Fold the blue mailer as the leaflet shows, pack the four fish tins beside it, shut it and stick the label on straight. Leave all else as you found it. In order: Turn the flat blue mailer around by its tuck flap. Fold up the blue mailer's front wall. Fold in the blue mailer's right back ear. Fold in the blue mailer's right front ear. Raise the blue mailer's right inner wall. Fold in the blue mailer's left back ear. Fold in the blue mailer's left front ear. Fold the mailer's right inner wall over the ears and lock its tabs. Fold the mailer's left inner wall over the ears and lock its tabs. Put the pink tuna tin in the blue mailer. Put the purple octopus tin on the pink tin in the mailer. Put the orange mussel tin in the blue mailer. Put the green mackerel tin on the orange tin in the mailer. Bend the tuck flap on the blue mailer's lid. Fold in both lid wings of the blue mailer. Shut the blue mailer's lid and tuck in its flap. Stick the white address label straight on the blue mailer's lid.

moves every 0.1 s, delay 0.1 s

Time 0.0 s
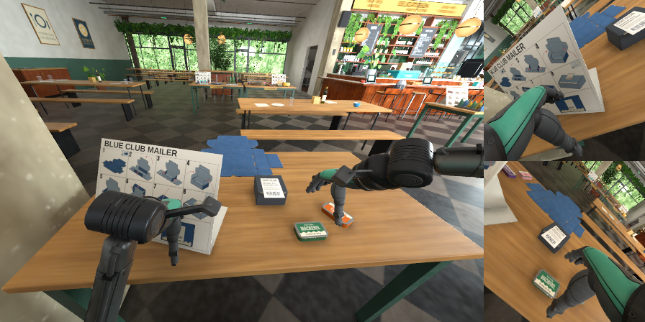C532 R557582330500600500476499597096t515488623i521606624m504606625r487607622l472604602e616503246 L463592310500600500524500403096t515512623i521394624m504394625r487393622l472396602e445608238 E486523

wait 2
R500499500500498500500
R500497500499495499500e503504499
R500496500498492499500
R499494499498489499500e506510499
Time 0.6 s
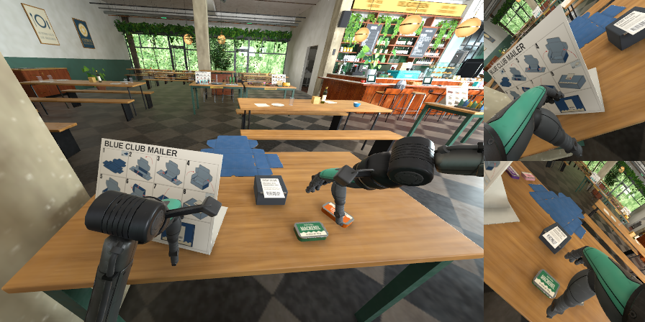C532 R557581330501600499470501595096t515488623i521606624m504606625r487607622l472604602e617505246 L463592310500600500523500403096t515512623i521394624m504394625r487393622l472396602e445608238 E486523

R499493499498485499500e507512498
R497490499499482500500
R495489499499480501500
R493487499501479502500e507515500
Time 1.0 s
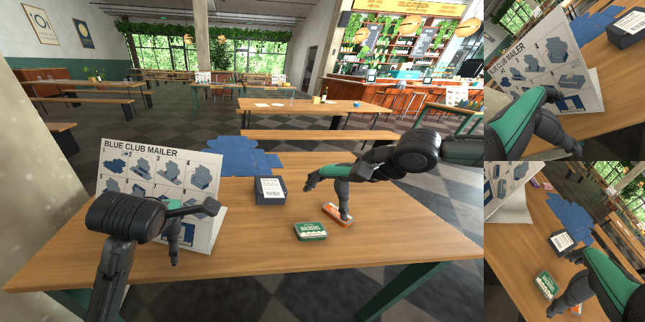C532 R556577329501600498449503586096t515488623i521606624m504606625r487607622l472604602e620510245 L463592310500600500523500403096t515512623i521394624m504394625r487393622l472396602e445608238 E486523

R491486499502478503500e506513501
R491485500504479504500e505512501
R491486500504481505500e504512502
R493488500505484504500e503510501
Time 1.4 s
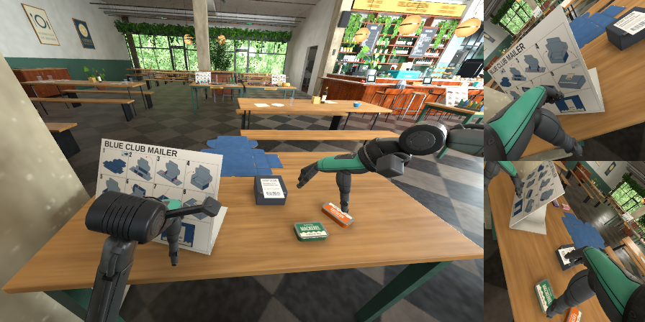C532 R552572329497600502427496568096t515488623i521606624m504606625r487607622l472604602e622515246 L463592310500600500523500403096t515512623i521394624m504394625r487393622l472396602e445609238 E486523

R494491500504488503500e502508502
R496493501502493502500e502504501
R498497500501497501500
hold
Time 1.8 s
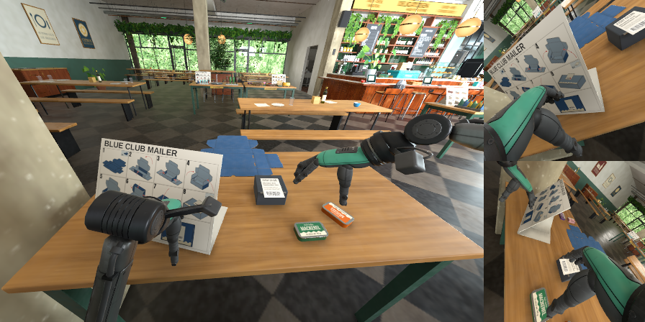C532 R550569329493600505419491558096t515488623i521606624m504606625r487607622l472604602e623517246 L463592310500600500523500403096t515512623i521394624m504394625r487393622l472396602e445608238 E486523

hold
hold
E492502
E468507
E434514
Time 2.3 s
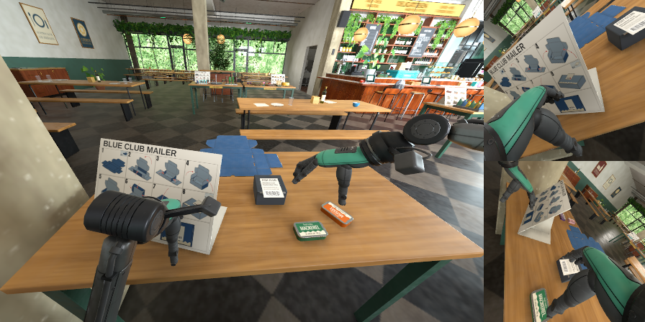C532 R548569331493600505418491556096t515488623i521606624m504606625r487607622l472604602e622517250 L461592309500600500526500403096t515512623i521394624m504394625r487393622l472396602e445608236 E485523

E400521
E379525
E377526
E394522
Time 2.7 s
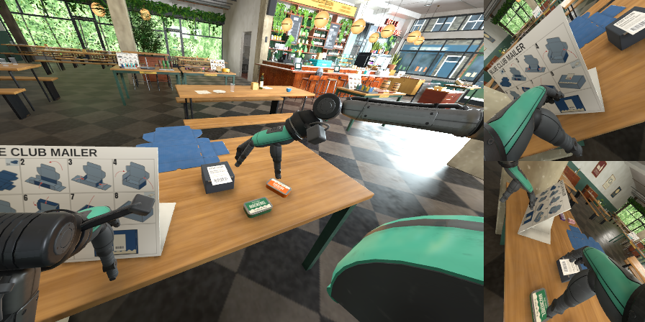C535 R500568342491600502402491517096t515488623i521606624m504606625r487607622l472604602e602516299 L430591286500600499564500423096t515512623i521394624m504394625r487393622l472396602e446607213 E460528

E428515
hold
R500499500
hold
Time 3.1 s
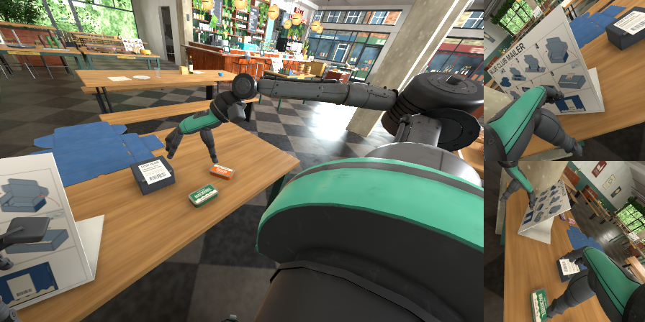C536 R472567339491600500401491493096t515488623i521606624m504606625r487607622l472604602e581515322 L418590268500600499581500441096t515512623i521394624m504394625r487393622l472396602e451607201 E446531

hold
R500500500
hold
E501500
E513503
E539510
E574520
